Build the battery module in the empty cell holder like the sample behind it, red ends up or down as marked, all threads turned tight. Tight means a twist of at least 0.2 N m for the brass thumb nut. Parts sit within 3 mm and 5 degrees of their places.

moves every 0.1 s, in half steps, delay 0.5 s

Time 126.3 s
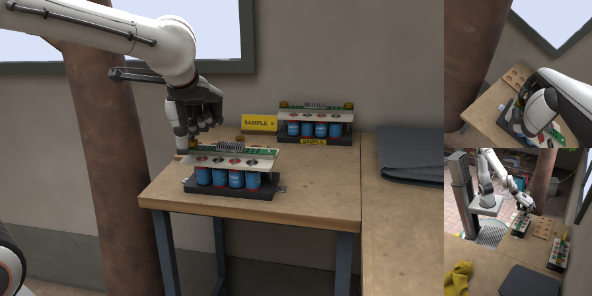C523 R477585455500600504513496599016t524541655i524594657m508562605r486558594l470556585e402496356

R503500497i500495498
R512500492
R520500489
R523500501i501494498
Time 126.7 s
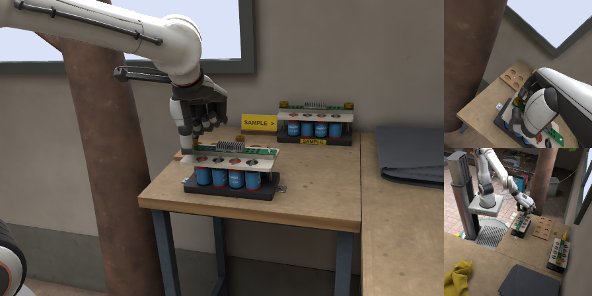C523 R478585455500600504513496599016t524541655i524594657m508562605r486558594l470556585e402496356

R521500514
R508500525i500497499
R487500525i500501501
R465498520i499502501
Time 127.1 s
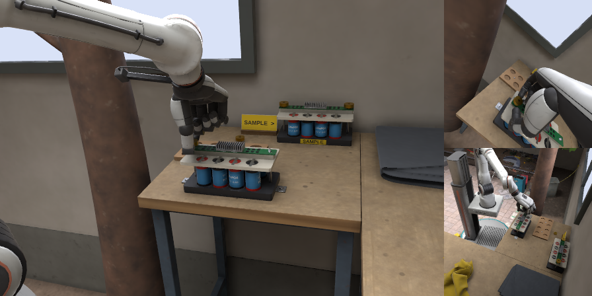C523 R479585455500600504513496599016t524541655i524594657m508562605r486558594l470556585e403495357

R449498511
R449498500t503504499
R468498487t504506498i500501500
R491500473t502503499
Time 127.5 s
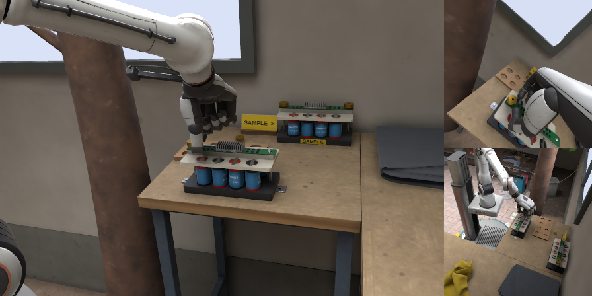C523 R482585458500600504513496599013t524541655i525589656m508561605r486558594l470556585e407495359

R511500469t500501500
R534500476t499499501
R549498490
R549500503i500496499
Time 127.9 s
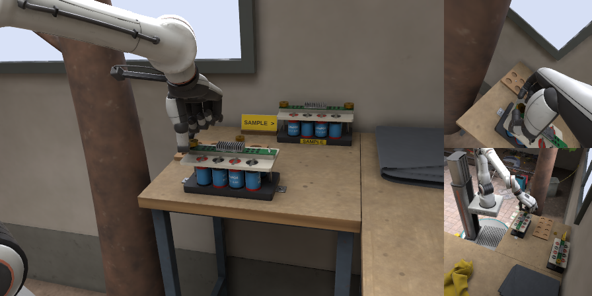C523 R473585459501600504513496599015t524540655i524591657m508562605r486558594l470556585e401496354

R532500515i500494498
R508500525i500497499
R488500527i500499500
R465498520
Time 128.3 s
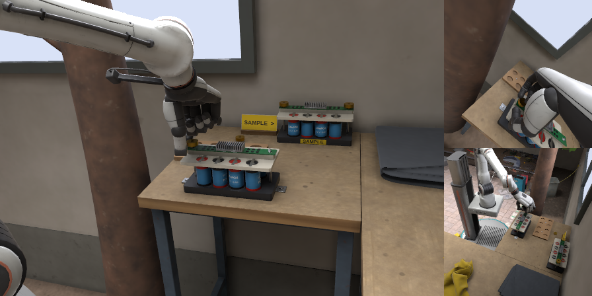C523 R477585455500600505513495599016t525542655i524597658m508562605r486558594l470556585e402496356

R448498509
R449500498t504504499
R467500488t504506498
R492500475t501503499
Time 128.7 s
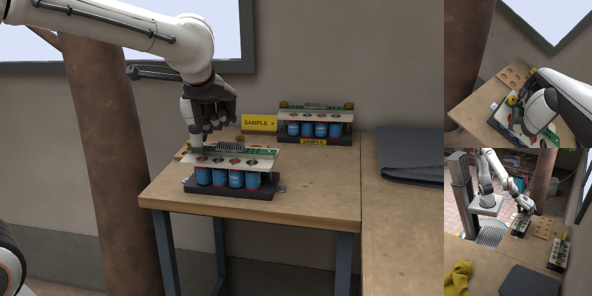C523 R482585458500600504513496599015t524541655i524592656m508561605r486558594l470556585e407495359

R511498469t500501500
R534500476t499499500
R551498489
R551500502
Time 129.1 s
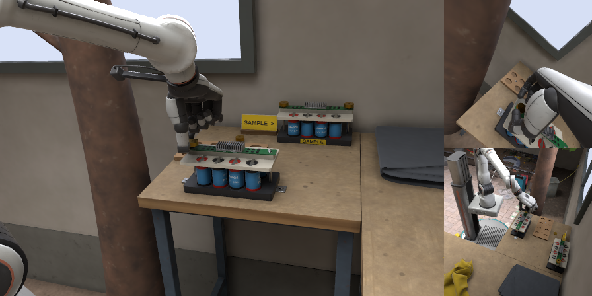C523 R473585459500600504513496599015t524540655i524592657m508561605r486558594l470556585e401496354

R532502515i500495498
R506500525
R487500525i500499499
R465498520
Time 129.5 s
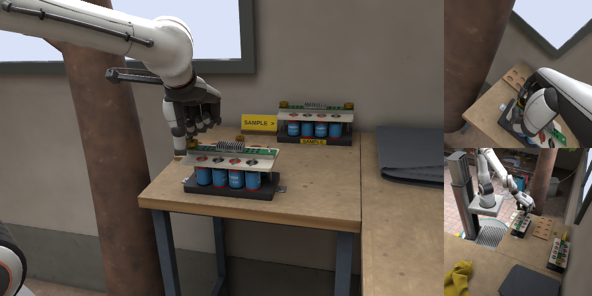C523 R477585455500600505513495599016t525542654i524597658m508562605r486558594l470556585e402496356

R451498510
R449498498t504504500
R466500486t504506499
R492500475
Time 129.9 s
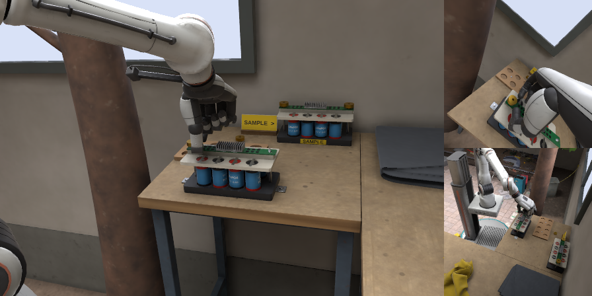C523 R482585458500600504513496599015t524541654i524592657m508561605r486558594l470556585e407495359

R511498471t500501500
R535500478t499499500
R549500490
R549500503
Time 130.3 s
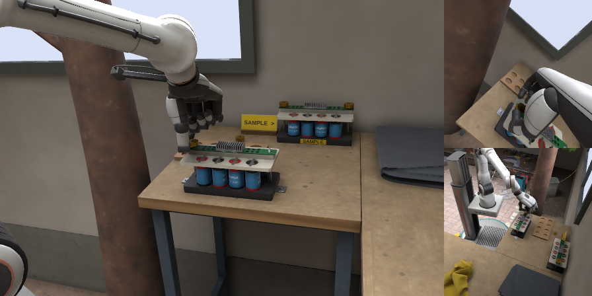C523 R473585459500600504513496599015t524540655i524592656m508561605r486558594l470556585e401496354

R532500515i500495499
R508500525
R487500525i500499500
R465498520
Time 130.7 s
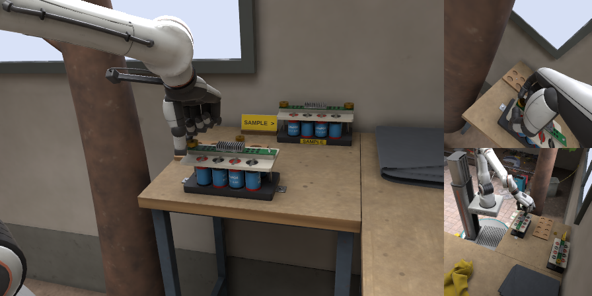C523 R477585455500600505513495599016t525542654i524596657m508562605r486558594l470556585e402495356

R449498511
R449500498t504504500
R466500486t504507499
R492500475t501503500
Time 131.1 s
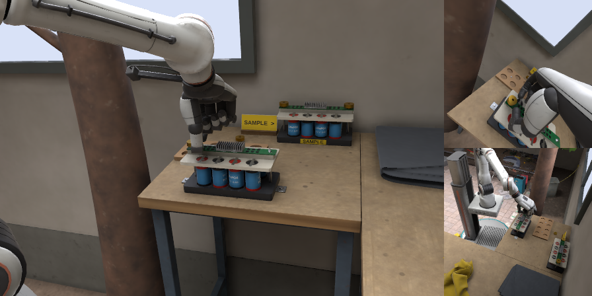C523 R482585458500600504513496599015t524541654i524592657m508561605r486558594l470556585e407495359

R511498471t500501500
R534500476t499499500
R551498487
R549500503
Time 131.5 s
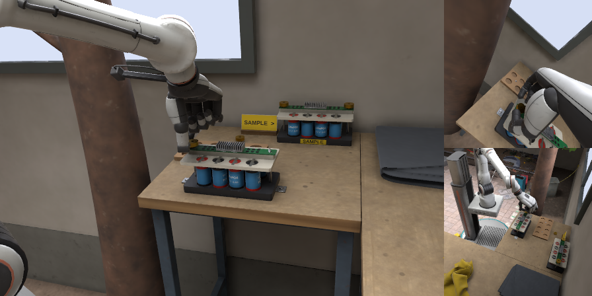C523 R473585459500600504513496599015t524540655i524592657m508561605r486558594l470556585e401496354

R533502517i500494498
R508500525i500498499
R491500524i500499500
R477498512
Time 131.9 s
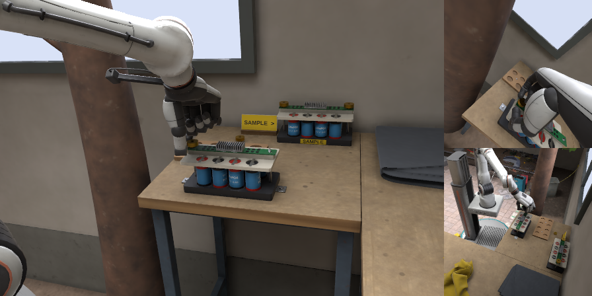C523 R477585455500600505513495599016t524542655i524597658m508562605r486558594l470556585e402496356

R473498501
R478498499
R489500499t503503500
R496500501t503503499
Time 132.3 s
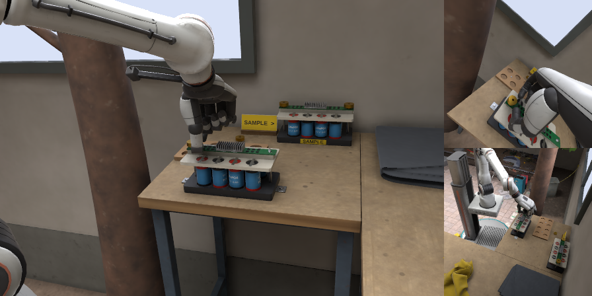C523 R482585458500600504513496599014t524541655i524592656m508561605r486558594l470556585e407495359

Rt503503499
Rt503504499
hold
Rt502505499
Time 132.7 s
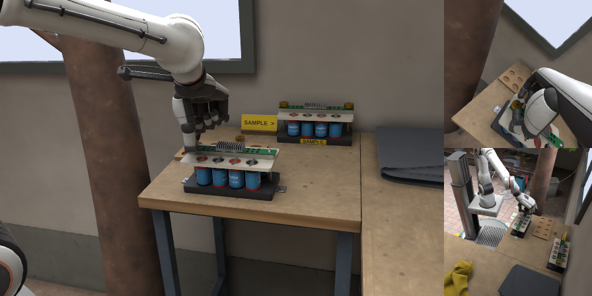C523 R478585458500600504513496599017t522539655i524592657m508561605r486558594l470556585e404495357

hold
hold
R486498509
R475498513t501505498
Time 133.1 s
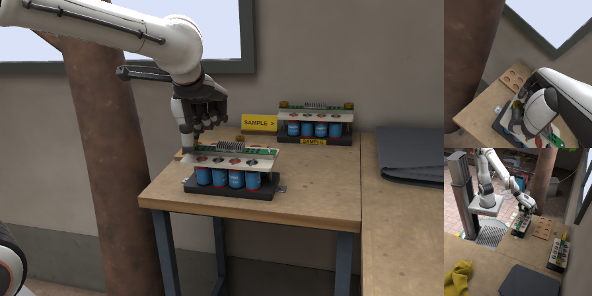C523 R478585459500600504513496599017t524539655i524592657m508561605r486558594l470556585e404495357

R472498503t501506498
R477500487
R493500473t500501500
R511498469t499497501
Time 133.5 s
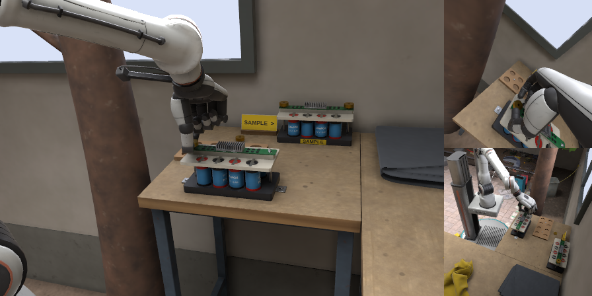C523 R478585459500600504513496599016t525540655i524592657m508561605r486558594l470556585e404495357

R535500478
R549500490
R551502502t499499500
R534502514i500495498
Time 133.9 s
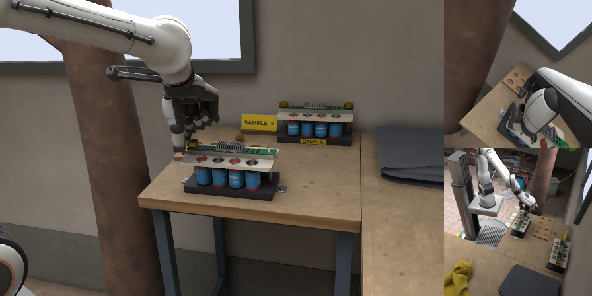C523 R472585458501600504513495599011t526545653i524592657m508561605r486558594l470556585e400496354

R508500525
R487498525
R465498520i500499500
R449498511i500499500
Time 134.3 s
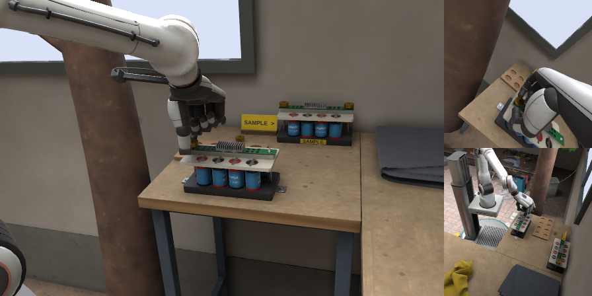C523 R480585455500600504513496599015t525542654i524595658m508562605r486558594l470556585e404495358

R449498498t504503500i500499500
R467500488t504506499i500499500
R492500475i500499500
R511498471t500501500i500499500
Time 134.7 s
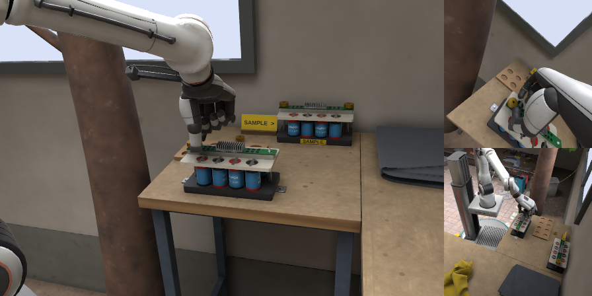C523 R481585459500600504513496599016t523540655i524592656m508561605r486558594l470556585e406495359

R534500476t499499500i500500499
R549500488
R549500503i500497499
R533500517i500494499
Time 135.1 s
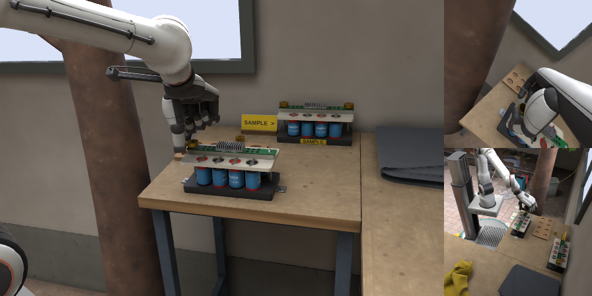C523 R473585458501600504513496599014t525542655i524592657m508561605r486558594l470556585e400496354

R508500525i500497500
R487500525i500499500
R464498518
R449498511
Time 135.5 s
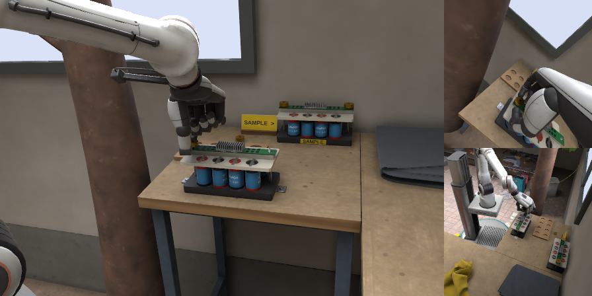C523 R480585455500600504513496599016t524541655i524595657m508562605r486558594l470556585e404495358

R451500497t504504500
R468500487t504506499
R492500475t501503499
R511498471t500500499
